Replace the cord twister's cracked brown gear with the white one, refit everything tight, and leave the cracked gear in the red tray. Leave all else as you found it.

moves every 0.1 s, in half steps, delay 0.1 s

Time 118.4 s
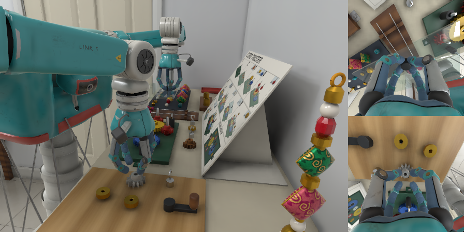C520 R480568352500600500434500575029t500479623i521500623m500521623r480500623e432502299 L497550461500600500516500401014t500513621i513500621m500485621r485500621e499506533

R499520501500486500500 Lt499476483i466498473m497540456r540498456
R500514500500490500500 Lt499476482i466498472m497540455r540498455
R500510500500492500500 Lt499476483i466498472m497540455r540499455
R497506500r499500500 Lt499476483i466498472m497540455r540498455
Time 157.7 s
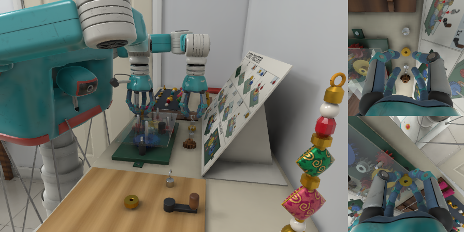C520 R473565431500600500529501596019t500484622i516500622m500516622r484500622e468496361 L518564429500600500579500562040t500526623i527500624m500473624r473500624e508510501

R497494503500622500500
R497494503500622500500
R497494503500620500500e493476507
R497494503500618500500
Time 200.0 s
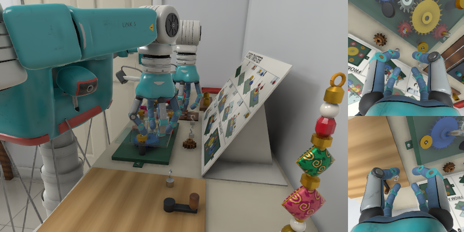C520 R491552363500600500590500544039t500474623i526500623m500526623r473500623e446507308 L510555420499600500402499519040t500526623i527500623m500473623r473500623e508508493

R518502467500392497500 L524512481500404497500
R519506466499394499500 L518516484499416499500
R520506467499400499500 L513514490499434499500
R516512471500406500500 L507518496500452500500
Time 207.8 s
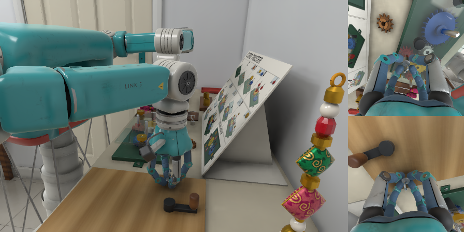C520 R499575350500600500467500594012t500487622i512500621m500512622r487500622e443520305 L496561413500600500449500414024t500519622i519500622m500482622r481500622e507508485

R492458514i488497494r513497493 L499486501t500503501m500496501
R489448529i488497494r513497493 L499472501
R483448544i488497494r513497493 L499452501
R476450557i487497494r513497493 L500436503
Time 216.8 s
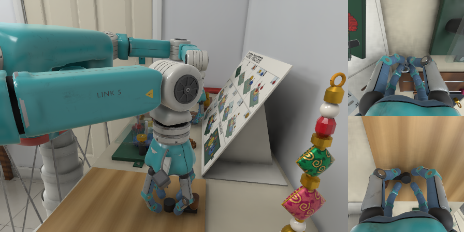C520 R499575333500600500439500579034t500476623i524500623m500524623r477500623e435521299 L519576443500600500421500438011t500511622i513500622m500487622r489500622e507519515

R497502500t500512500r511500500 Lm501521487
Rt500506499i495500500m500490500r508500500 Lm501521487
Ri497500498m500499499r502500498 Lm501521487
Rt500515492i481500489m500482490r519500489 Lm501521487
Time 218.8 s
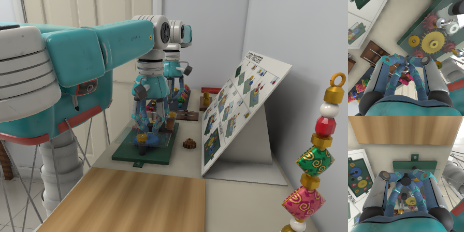C520 R486554379500600500439500579015t500485623i514500622m500514621r485500622e453513316 L496553437501600500494500400010t500511622i513500622m500488622r489500622e507504509

R482492568 L464514491500454500500m502521487
R487514543 L482526496500474500500m502521487
R492524520 L491526497m502521487
R496526507 L497520500m502521487
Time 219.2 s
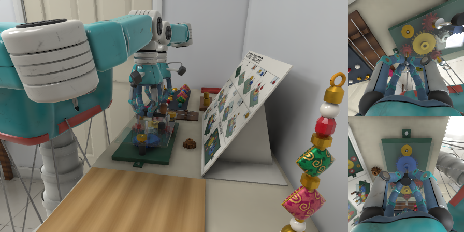C520 R482552394500600500439500579015t500485623i514500622m500514621r485500622e460511326 L488556435500600500530500405010t500511622i513500622m500488622r489500622e507504505

R499522501 L499516501500500500500m502521487
R500516500 L499512501m502521487
R499508499i462499467r538499466 L499506501m502521487
Ri462499468r538499466 Lm502521487
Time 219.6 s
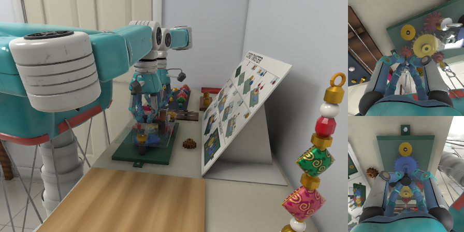C520 R482558395500600500439500579015t500485623i514500622m500514621r485500622e461514327 L487560435500600500531500405010t500511622i513500622m500488622r489500622e508506505

Ri462499468r538499466 Lm503521487
R499498501i462499468r538499466 Lm503521487
Ri462499468r538499466 L500500500t501484490i475500484m502525483r522500486
R499508501i462498468r538499466 L499508499t501475481i465500470m502535469r533500472
R499518501i462498468r538498466 L497516500t501473479i463500466m502538465r535500468
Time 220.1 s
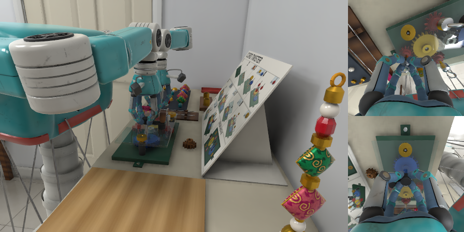C520 R482558395500600500439500579015t500485623i514500622m500514621r485500622e461515327 L487561435500600500531500405010t500511622i513500622m500488622r489500622e508507505

R497524500i462498467r538498466 L499524501t501474479m502538464
R499528499i462498467m500465469r538498466 L500528503t501474479i463500466m502538465
R499528499 L500530503m500537466r535500467
R499524499 L500526503
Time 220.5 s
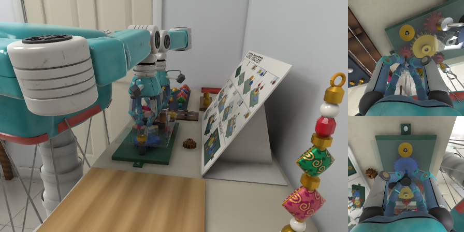C520 R482560395502600500439501579015t500485622i514500621m500513621r486500621e460516326 L487561434501600499531499405009t500510621i513500621m500488621r490500621e508507504

R499514499 L502516504
R500502500 L502506504
R500494500 L500498503
R499486501 L500494503
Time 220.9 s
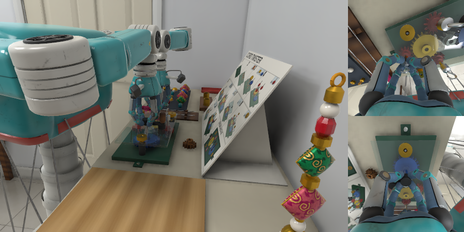C520 R482559395501600500439501579015t500485622i514500622m500513621r486500621e461516327 L487561434500600500531500405009t500510621i513500621m500488621r490500620e508507504

R499484501 L500496500
hold
Ri462500466m500464468
hold
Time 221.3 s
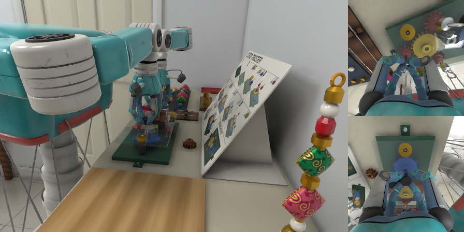C520 R482558395500600500439500579015t500485622i514500622m500513621r486500622e461515327 L487561434500600501531501405008t500510621i512500621m500489621r490500621e508507504

hold
R497490500500500500500 L499494501
L499492501
hold
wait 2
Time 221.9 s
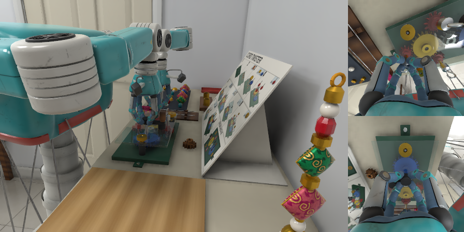C520 R482558395500600500439500579015t500485622i514500622m500513621r486500622e461515327 L487561434500600501531501405008t500510621i512500622m500489621r490500621e508507504

R499496501 L499498501
R499500501 L499500501t500480486i469500477m500530477r529500477
Lt500493496i488500494m500511494r512500494
Rt500524484i469500477m500471478r531500476 L500498500t500501500i501500500m500499500r499500500
Rt500509496i488500494m500488494r512500494 Lt500502500i502500500m500498500r498500500
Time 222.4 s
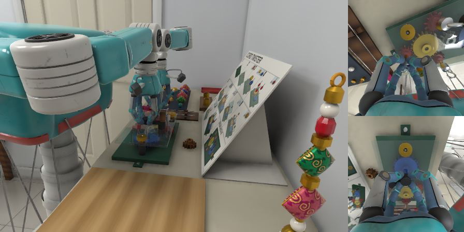C520 R482559395500600500439500579015t500485622i514500622m500513621r486500622e461515327 L487561434500600500531500405008t500511621i513500622m500489621r490500621e508507504

Rt500499500i501500500m500501500r499500500 L499498501t500503499i503500499m500496500r498500499
R497496500t500498500i502500500m500502500r498500500 Lt500503499i503500499m500495500r497500499
Rt500497500i502500500m500503500r497500500 Lt500510501i508500500m500489501r489500501
Rt500497499i503500499m500503499r497500499
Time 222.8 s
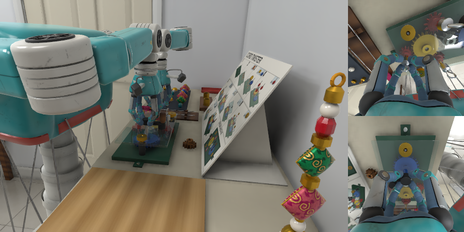C520 R482559395500600500439500579020t500482623i517500623m500515622r483500623e461515327 L487561435500600500531500405015t500514621i516500622m500486621r487500621e508507504

Rt500492500i508500501m500509501r491500500 Lt500507502i506500501
Ri508500501m500509501r491500500 Lm500497501r496500501
Ri507500501r493500501
Rm500504501 Lm500499501
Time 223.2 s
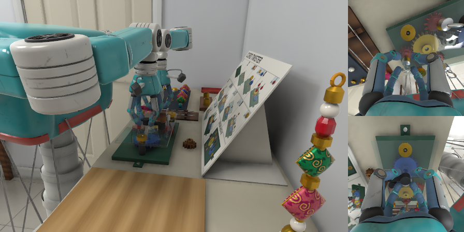C520 R482558395500600500439500579033t500475623i522500623m500522622r477500622e461515327 L487561435500600500531500405033t500523623i523500623m500477622r477500622e508507505

Lt500501500
hold
Rm500501500
R499496501 L499494501
R499486501 L499484501
R499470501t500496500i504500500m500504500r496500500 L497470500t500496500i497500500m500504499r503500500
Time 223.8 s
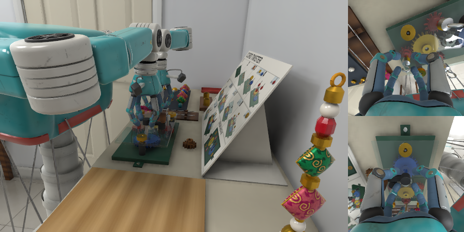C520 R482558395500600500439500579039t500473623i526500623m500526623r473500623e461515327 L487560435500600500531500405035t500524623i524500623m500476623r476500623e508507505

R499446499t500488500i513500500m500513500r488500500 L499448499t500493497i490500496m500512495r510500496
R496430496t500481500i520500500m500520500r480500500e494440497 L501432496500504500500t500497500i498500500m500503500r502500500
R494434483 L510442484500516500500t500492497i489500496m500512496r511500496
R491448466r489500500 L522460468500532500500t500485493i479500489m500521489r521500489
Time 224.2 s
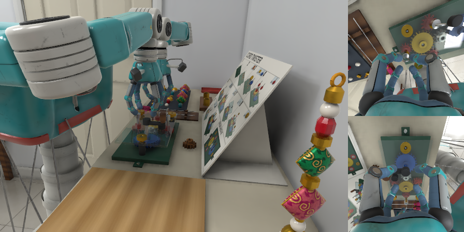C520 R482548395500600500439500579060t500463624i536500623m500536623r464500623e460507327 L488551434500600500530500404023t500519622i518500621m500483621r482500621e507501504

R486462437e461472449 L540482444500554500500t500499500i498500500m500503500r503500500
R480474414 L553502424500570500500t500507503i509500504m500490504r491500504
R475482396t500499500 L562516409500582500500
R473490386 L566522405500586500500
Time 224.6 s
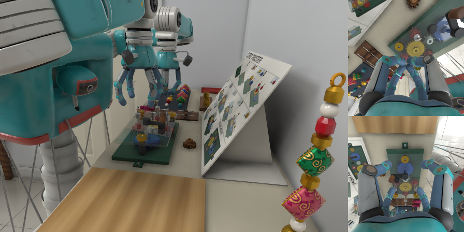C520 R479540382500600500439500579079t500454623i546500623m500546623r454500623e452501316 L496546423500600500493500400013t500515621i512500620m500489620r488500620e507501494

R473494386 L564528409499584499500t500502501
R474494395 L556534418499578499500i502500501
R481494424 L540540441499562499500
R488494452 L527546463499546499500
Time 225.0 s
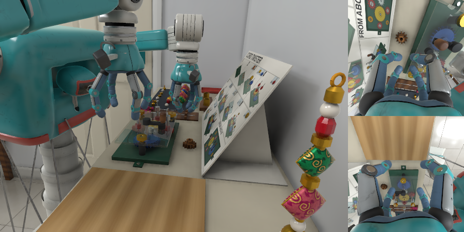C520 R474539358500600500439500579080t500453623i546500623m500546623r454500623e434502300 L510553403499600500436500423027t500521623i520500623m500480623r480500623e505507476

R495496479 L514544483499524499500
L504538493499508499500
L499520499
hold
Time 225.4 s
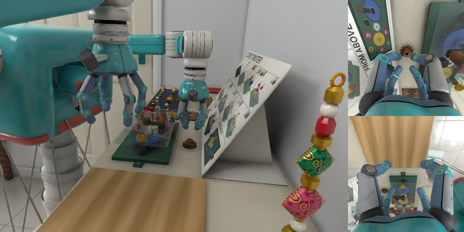C520 R473538351500600500439500579080t500453623i546500623m500546623r454500623e428502297 L514563398500600500421500438028t500521623i521500623m500480623r480500623e503512470

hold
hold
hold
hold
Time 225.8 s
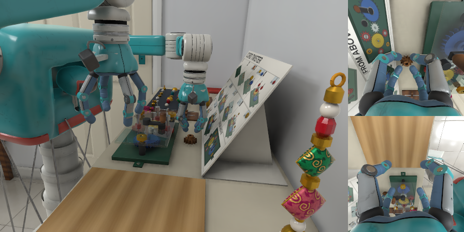C520 R473538351500600500439500579080t500453623i546500623m500546623r454500623e429502297 L514564398500600500421500438028t500521623i521500623m500480623r480500623e503512470

R497496500
L499498504
L499498513
L499498524
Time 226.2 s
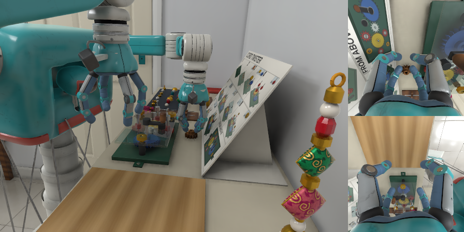C520 R472538351500600500439500579080t500453623i546500623m500546623r454500623e429502297 L514564398500600500421500438028t500521623i521500623m500480623r480500623e503512471

L504496542
L505496555
L503496549
L499498533
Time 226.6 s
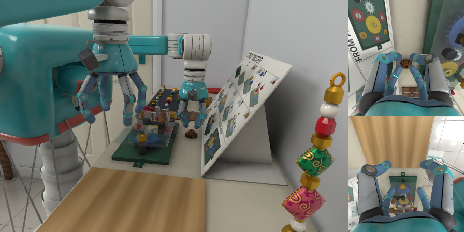C520 R472538351500600500439500579080t500453623i546500623m500546623r454500623e429502297 L515564407500600500421500438028t500521623i521500623m500480623r480500623e506512479

L499498516
hold
hold
hold
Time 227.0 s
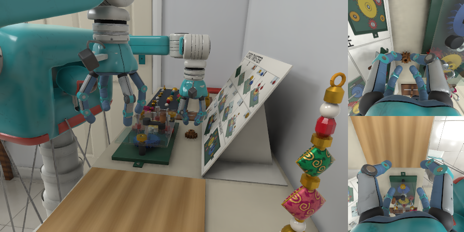C520 R472538351500600500439500579080t500453623i546500623m500546623r454500623e429502297 L515564411500600500421500438028t500521623i521500623m500480623r480500623e507513484

L500496511
L503496523
R499498501 L503496528
L502498524
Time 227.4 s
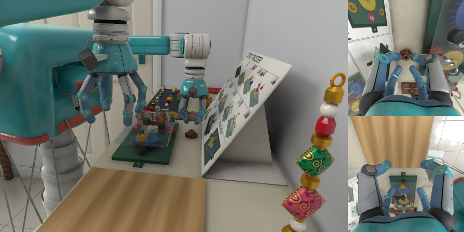C520 R472538351500600500439500579080t500453623i546500623m500546623r454500623e429502297 L516564414500600500421500438028t500521623i521500623m500480623r480500623e507513486

L502498516
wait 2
L497496500
L497498500
L497508500
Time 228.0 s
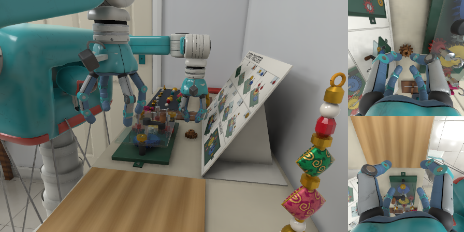C520 R473538351500600500439500579080t500453623i546500623m500546623r454500623e429502297 L516564417500600500421500438028t500521623i521500623m500480623r480500623e508513489

L499522499
L500534500
L500538500
L497530500
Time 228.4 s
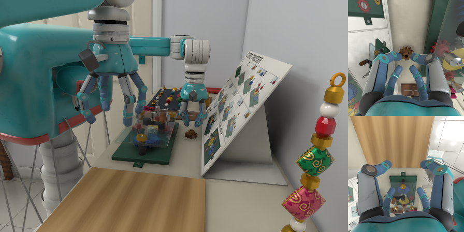C520 R473538351500600500439500579080t500453623i546500623m500546623r454500623e429502297 L516568417500600500421500438028t500521623i521500623m500480623r480500623e508515489

L497520500
L497514500
L499510501
hold
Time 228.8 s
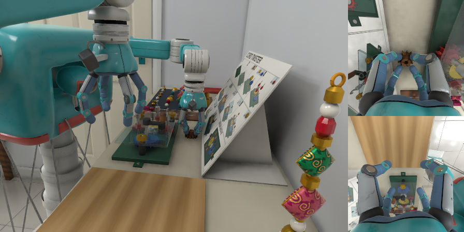C520 R473538351500600500439500579080t500453623i546500623m500546623r454500623e429502297 L516574417500600500421500438028t500521623i521500623m500480623r480500623e508518489

hold
L499498501
L499496501t500496500i497500500m500503500r503500500
Lt500492497i490500496m500510496r510500496
Lt500482491i475500486m500525486r525500486
L500498500t500484491i477500487m500523487r523500487
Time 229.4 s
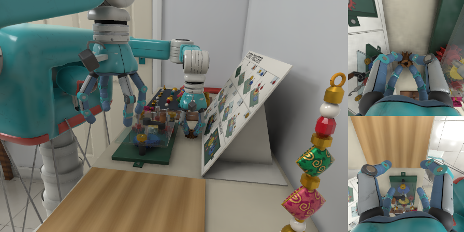C520 R473538351500600500439500579080t500453623i546500623m500546623r454500623e429502297 L516575417500600500421500438022t500517623i518500622m500482622r482500622e508518489

hold
L497498500t500486492i479500488m500520488r520500488
L497500500i478500487m500521488r521500487
Lt500485491i477500486m500522487r522500486
